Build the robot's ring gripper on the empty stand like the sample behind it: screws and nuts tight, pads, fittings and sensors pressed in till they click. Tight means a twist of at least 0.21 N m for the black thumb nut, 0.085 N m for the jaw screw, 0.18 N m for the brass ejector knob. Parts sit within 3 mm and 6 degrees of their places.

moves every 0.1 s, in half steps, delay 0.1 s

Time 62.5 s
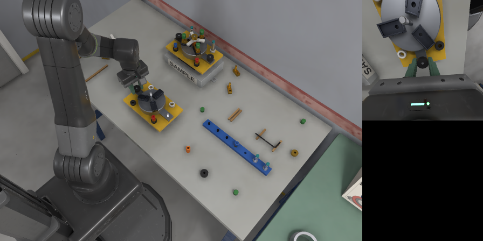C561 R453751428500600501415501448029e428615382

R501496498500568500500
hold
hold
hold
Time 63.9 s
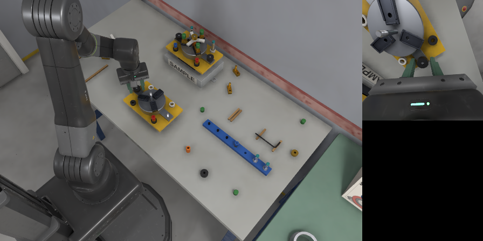C561 R452751427501600500407501463039e428615382

R501500498500388500500
R499500497500388500500
R499498497500388500500
R501498498500388500500
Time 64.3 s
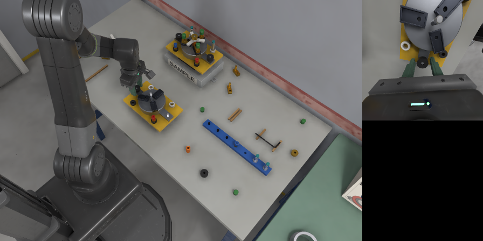C561 R452751427500600501465501406039e428615382

R501498498500388500500
R501500498500386500500
R501500498500386500500
R501500498500388500500
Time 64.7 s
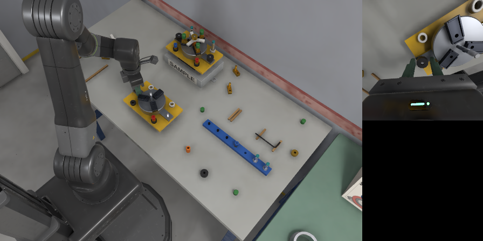C561 R453751427500600501547501412039e429615382

R499498497500388500500
R499498497500388500500
R500498500500386500500
R501500498500386500500
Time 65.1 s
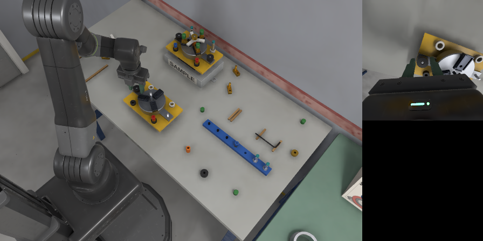C561 R452751427499600500597501475039e429615382

R501500498500388500500
R501498498500388500500
R501498498500388500500
R499500497501388498500
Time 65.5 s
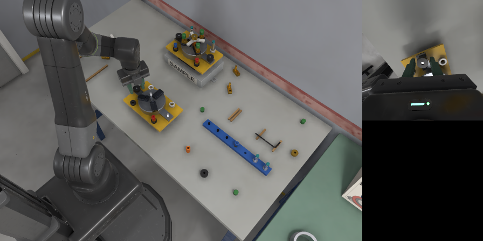C561 R453751428499600500583501555039e429615382

R499500497501386498500
R501498498500386500500
R501498498500388500500
R501500498500388500500
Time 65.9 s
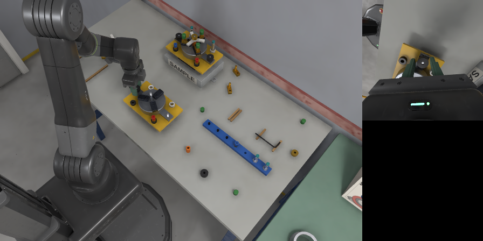C561 R453751427500600499514501599039e429615382

R501500498500388500500
R501498498500388500500
R501498498500388500500
R499498497500386500500
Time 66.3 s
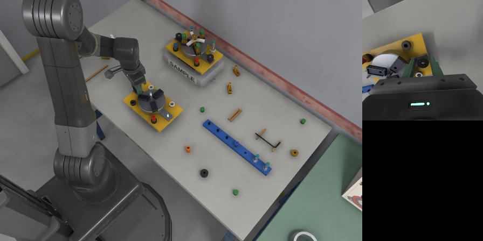C561 R453751427501600499436501577039e428615382

R500500500500412500461
R500500500500458500500
hold
R499498497502498501500
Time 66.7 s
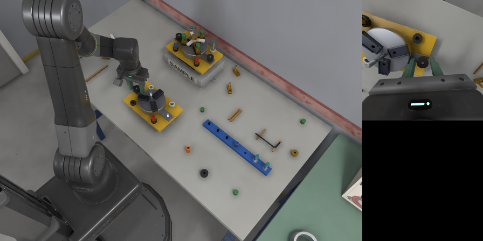C561 R453751428501600500407501537039e428615382

hold
R501498498500500500500
hold
hold
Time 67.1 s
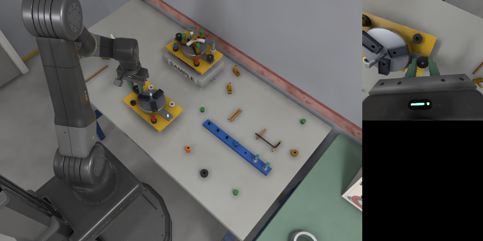C561 R452751427501600500407501536029e428615382

R501498498500526500500
R501498498500570500500
R501498498500602500500
R501498498500612500500
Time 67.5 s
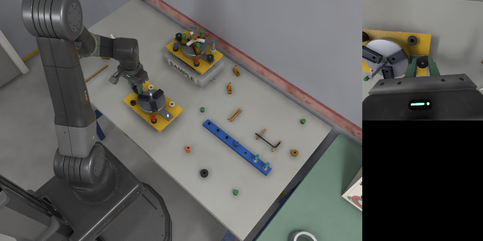C561 R452751427501600500424500565028e428615382

R501498498500612500500
R501498498500612500500
R501498498500612500500
R501498498500614500500
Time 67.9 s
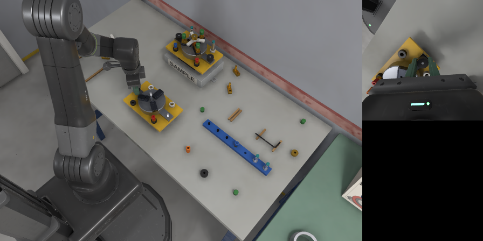C561 R452751428500600500497500600028e428615382

R501498496500614500500
R501498496500612500500
R501498496500612500500
R501498496500614500500
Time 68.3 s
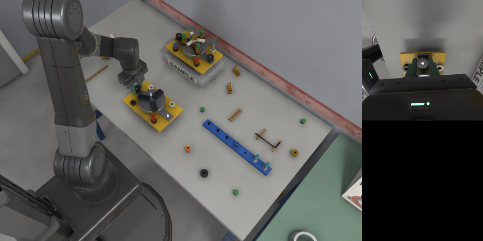C561 R452751428500600500572500569028e429615382

R501498496500614500500
R501498496500612500500
R501498496500612500500
R500498496500614500500
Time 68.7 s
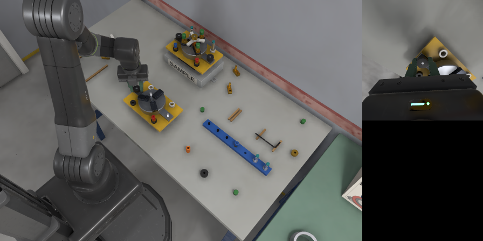C561 R452751428500600500600500493028e429615382

R500498496500614500500
R500498496500612500500
R500498496500612500500
R499498497500612500500
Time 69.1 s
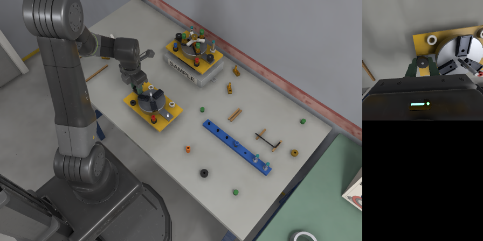C561 R453751428500600500561500421028e429615382

R499498497500614500500
R499498497502614501500
R499498497502612501500
R499498497500612500500
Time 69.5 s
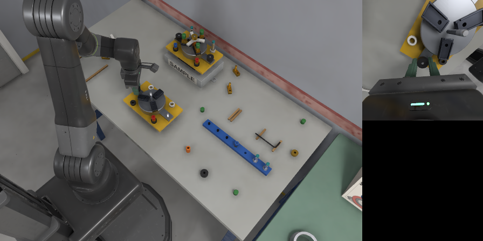C561 R453751428500600500482500402028e429615382

R499498497500614500500
R501498498500614500500
R501496498501612498500
R501496498501612498500
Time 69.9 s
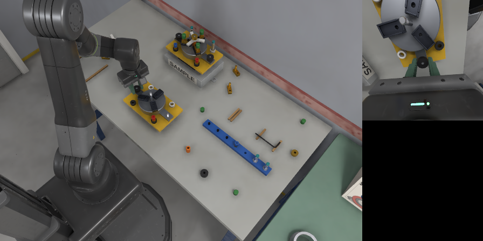C561 R453751427500600500415500448028e429615382

R501496498501588498500
R501496498501544498500
hold
hold
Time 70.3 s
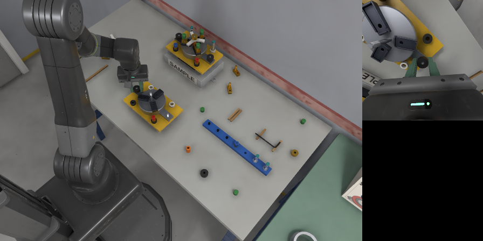C561 R452751427500600500400500496028e429615382

hold
hold
hold
R503494499
hold
hold
R503494499501500498510
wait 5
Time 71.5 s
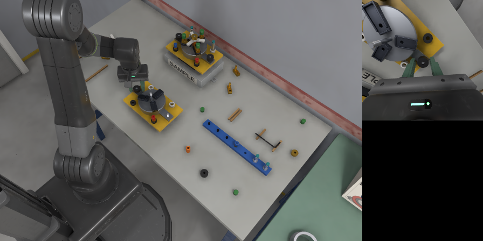C561 R453751428500600500400500496038e429615382

R499500497500474500500
R499500497500426500500
R501500498500392500500
R501498498500382500500
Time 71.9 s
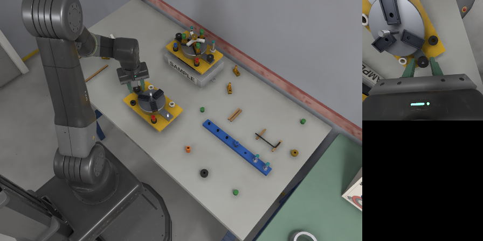C561 R453751427501600500408501461038e428615381

R500498500500382500500
R499498497500382500500
R499500497500380500500
R501500498500380500500
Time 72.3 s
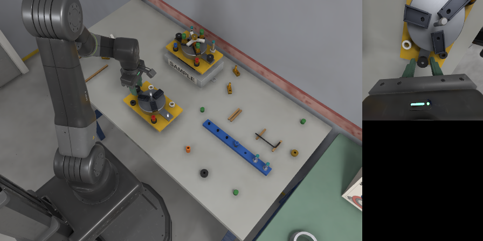C561 R453751427500600501471501404038e428615381

R501500498500382500500
R501498498500382500500
R499498497500380500500
R499498497500380500500
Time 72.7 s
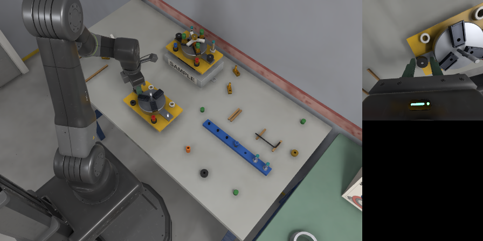C561 R453751427500600501556501417038e429615381

R501500498500380500500
R501500498500382500500
R501498498500382500500
R501498498500380500500
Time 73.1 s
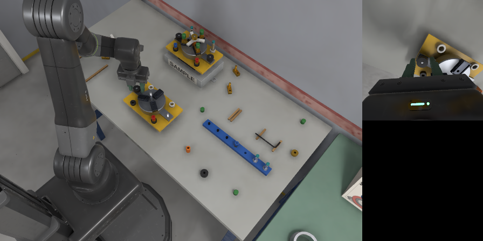C561 R453751427499600500600501491038e429615382

R501498498500406500462
R501500498500454500500
hold
hold
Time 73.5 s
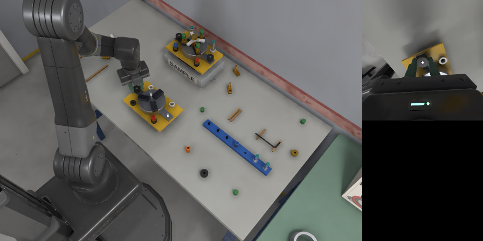C561 R453751427499600500590501543029e429615382

hold
hold
R501500498500524500500
R501500498500566500500
R501500498500596500500
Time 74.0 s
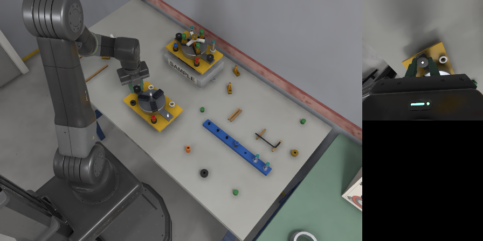C561 R453751427499600500595501531029e429615382

R501500498500606500500
R501500498498608499500
R503500499498608499500
R503498499500608500500
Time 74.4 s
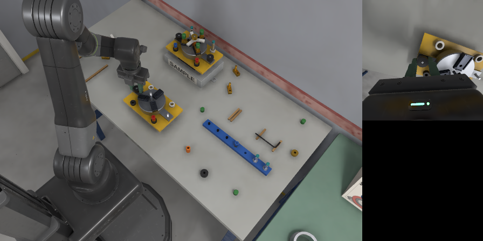C561 R452751427499600500589501455029e429615382

R503498499501608498500
R503498499500606500500
R503498499500606500500
R503498499500608500500
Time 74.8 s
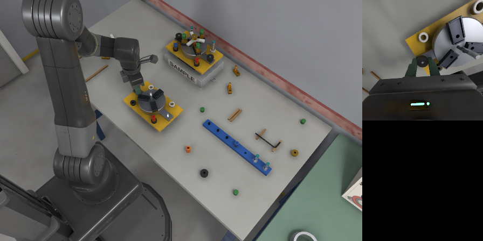C561 R452751427499600501531501405029e429615381

R503498499500608500500
R503498499500584500500
R501498498500544500500
hold
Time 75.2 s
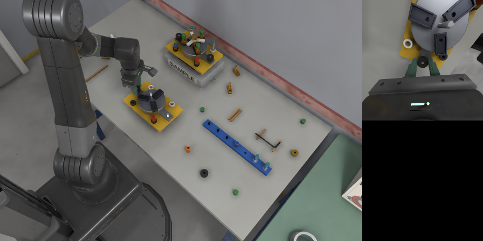C561 R453751427500600501466500406029e429615381

hold
R501498498500524500500
R501498498500544500500
R501498498501534498500
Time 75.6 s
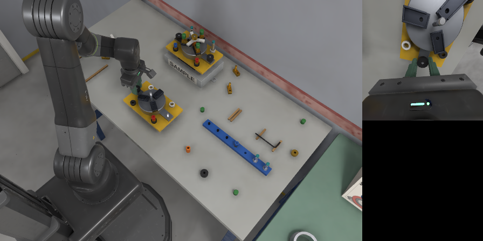C561 R453751427500600500454500411029e429615381

hold
R500498500500506500500
hold
hold
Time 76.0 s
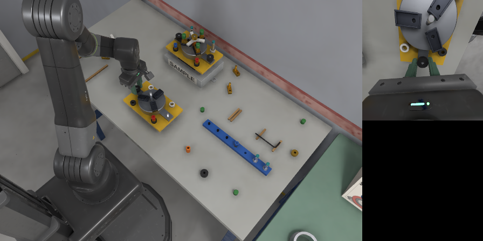C561 R453751427500600500446500416028e429615382

R500498500502526501500
R500498500502546501500
R500498500500536500500
hold
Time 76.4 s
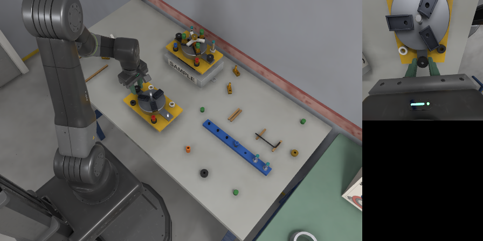C561 R453751427500600500431500427029e429615381

hold
R501500498502504501510
R501500498502504501509
hold
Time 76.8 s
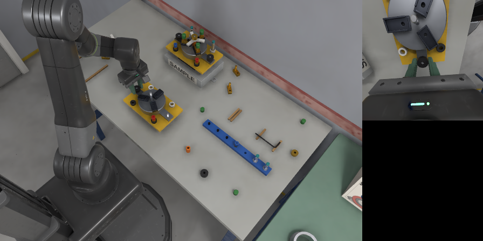C561 R453751427500600500429500429030e429615382

hold
R501496498
R501480498
R501460496501498498500
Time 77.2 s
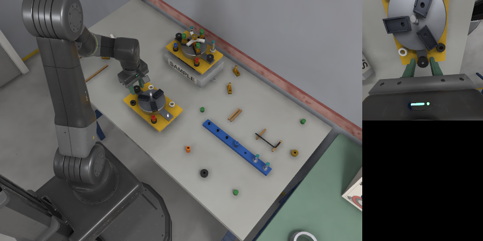C561 R453750427500600500428500430038e429615381

R511430483500490500500
R524410464500482500500
R546418438500468500500
R564440415498456499504
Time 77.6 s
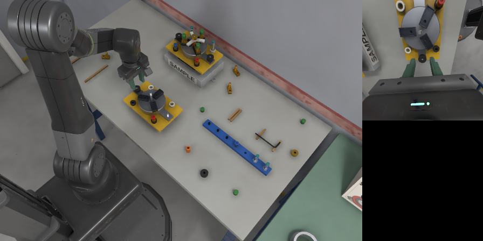C561 R456735423500600501436501423038e428610368

R575464402498448499500
R579482397498444499500
R580496393498444499500
R580504393498444499500
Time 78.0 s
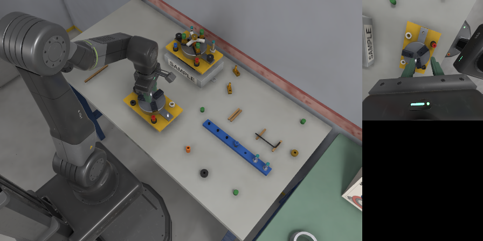C561 R472728402500600501469501405042e429606351

R579512395498442499500
R579516395498442499500
R579522395498444499500
R579524395499444497500
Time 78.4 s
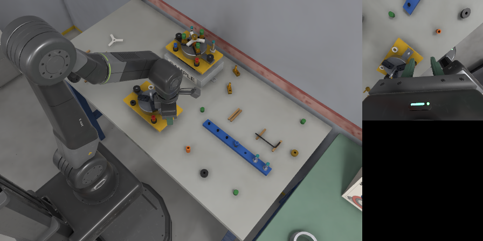C561 R489730379499600501511501401042e432605347

R579530397499444497500
R577536396499446497500
R575546400496448499500
R571556407496450499500
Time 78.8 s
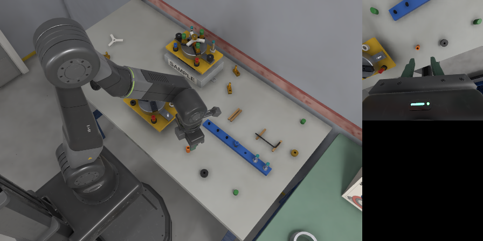C561 R506737357499600501549502413042e444607347

R557570425498458499500
R542574443499468497500
R524562469499482497500
R509542486
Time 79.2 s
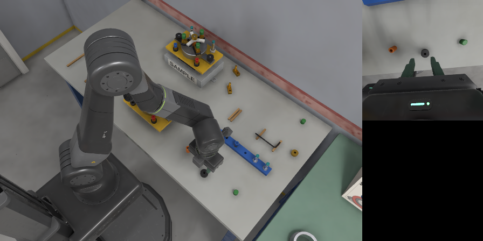C561 R517751343499600501571501429042e464614346

R501520498498498499500
R498506499
hold
hold
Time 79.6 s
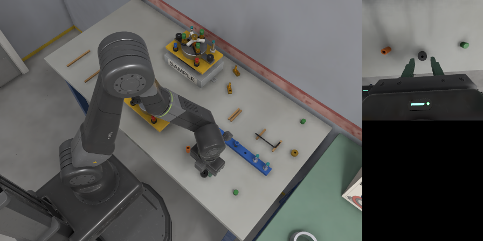C561 R518755342500600500572500431042e470617347

hold
hold
R497500501
R495502502
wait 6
R498510499501500498500
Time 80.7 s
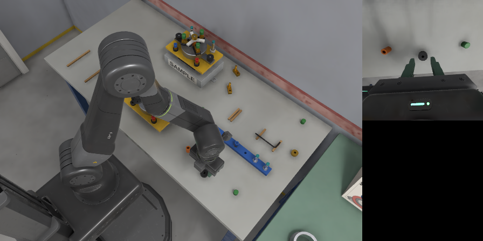C561 R517755342500600500572500430042e470617347

R498522499
R498536499
R500542500
R500536500
